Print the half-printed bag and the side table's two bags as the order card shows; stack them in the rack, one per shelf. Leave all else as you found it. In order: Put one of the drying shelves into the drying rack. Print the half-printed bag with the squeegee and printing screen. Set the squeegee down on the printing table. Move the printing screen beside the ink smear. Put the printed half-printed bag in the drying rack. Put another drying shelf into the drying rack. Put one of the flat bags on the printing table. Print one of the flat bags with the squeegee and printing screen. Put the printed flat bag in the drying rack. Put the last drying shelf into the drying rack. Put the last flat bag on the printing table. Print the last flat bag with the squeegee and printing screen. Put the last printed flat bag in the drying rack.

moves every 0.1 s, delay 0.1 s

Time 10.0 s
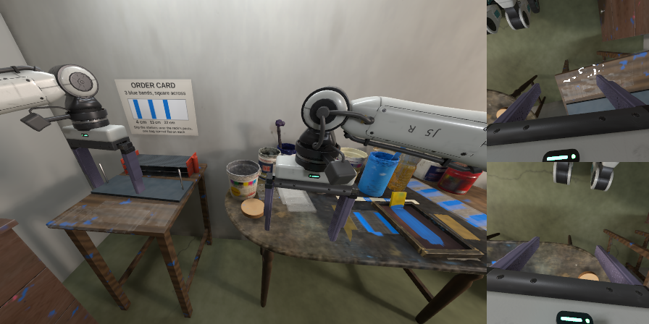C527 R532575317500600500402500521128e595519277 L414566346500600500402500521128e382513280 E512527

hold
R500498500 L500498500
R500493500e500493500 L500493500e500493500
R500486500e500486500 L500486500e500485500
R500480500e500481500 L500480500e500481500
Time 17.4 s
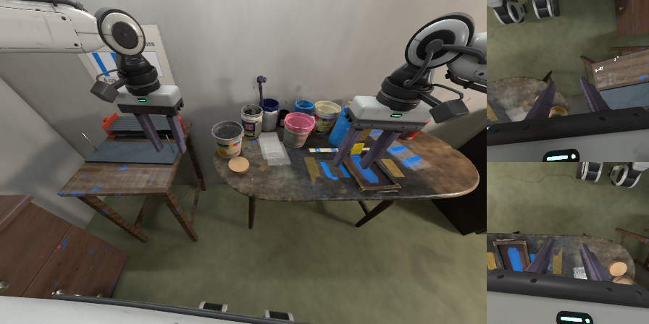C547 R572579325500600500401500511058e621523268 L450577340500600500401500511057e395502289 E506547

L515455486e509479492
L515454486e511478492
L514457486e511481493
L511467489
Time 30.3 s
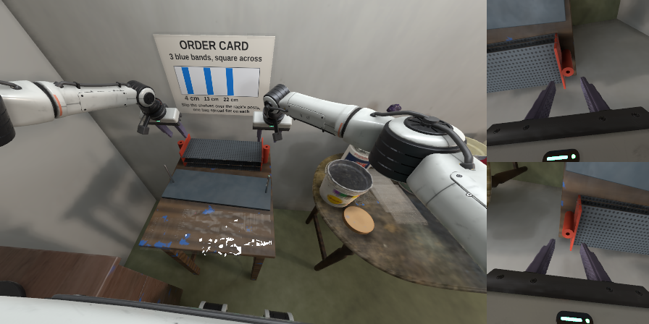C547 R528615392504590544400500509058e564544299 L429615400504590544400500509057e404531304 E506547

R500525501 L501525501
R500522500 L501521501
R500517500 L500517500
R500509500 L499509500
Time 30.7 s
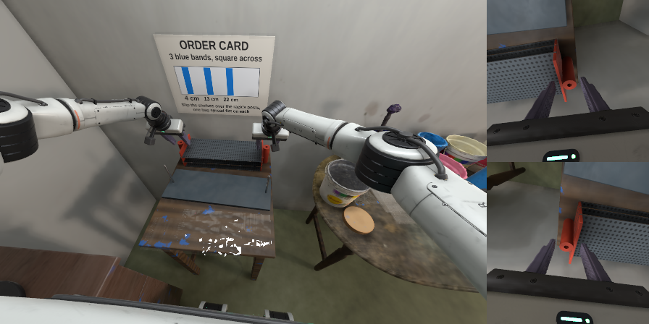C547 R527624392504590544400500509058e562548298 L430624400504590544400500509057e406535304 E506547

L500502500
R500500500
R500501500500500500460 L500501500500500500460
R500501500500500500460 L500501500500500500460
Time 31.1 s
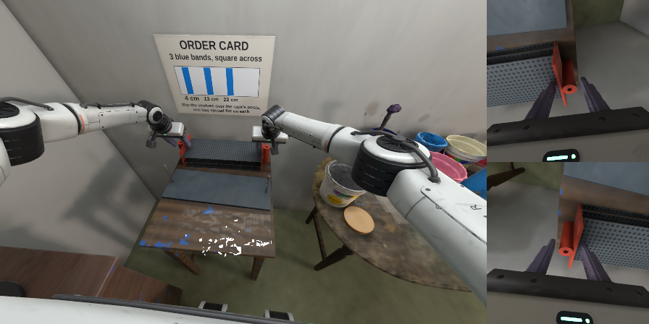C547 R528627392504590544400500509058e561549298 L429627401504590544400500509057e406537305 E506547

R500500500500500500460 L500500500500500500460
hold
R500499500500500500460
R500500500500500500464 L500500500500500500460
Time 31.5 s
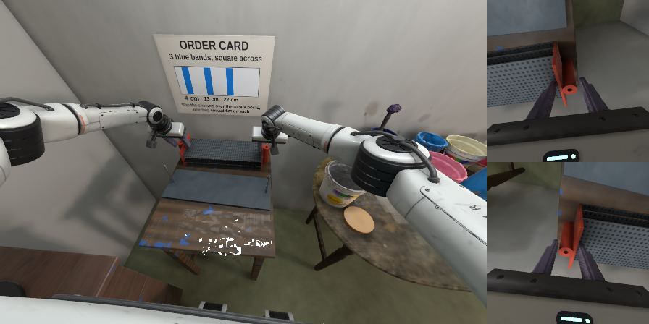C547 R528627392504590544400500509036e561549298 L429627401504590544400500509036e406537305 E506547

L500500500500500500490
L500500500500500500490
L500500500500500500490
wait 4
R499486500 L500486500e498489500
R499472500 L500472500
R500460498 L501460498
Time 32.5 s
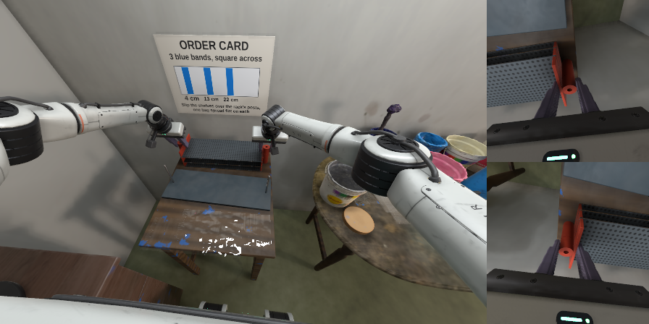C547 R527624392504590544400500509036e563546298 L429623400504590544400500509036e405533304 E506547

R500457494 L501457494
R498464481 L500464482500501500500
R497477464500501500500 L499477468
R497489454500501500500 L498489460500502500500
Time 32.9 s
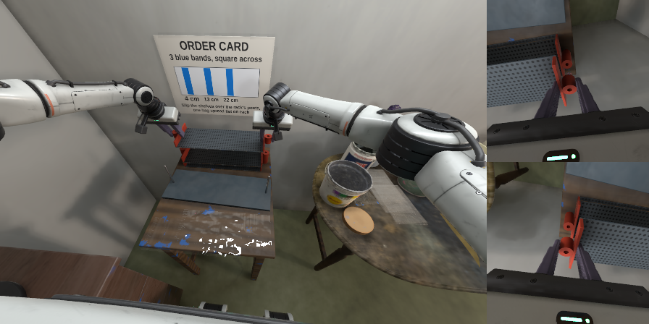C547 R527608386504589544400500509036e574537298 L429607395504590544400500509036e396524297 E506547

R496497451499501500500 L498497456
R496500450499501500500 L498501455499502499500e468506471
R496501449499501500500 L498501455499502499500
R496501451499501501500 L498501456499502499500
